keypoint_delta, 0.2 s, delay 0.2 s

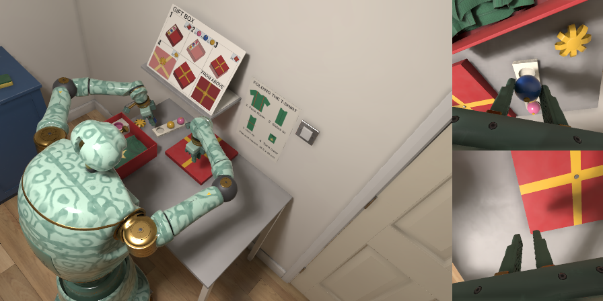R 59 1159 889, 0 100 1, 66 0 75, 19. L -168 1220 1146, 31 95 8, -26 1 97, 40. Base. Camera 2097, 13 77 63, 99 -16 0

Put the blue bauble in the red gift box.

R500500500 L459462490496505484478505490 B500500500
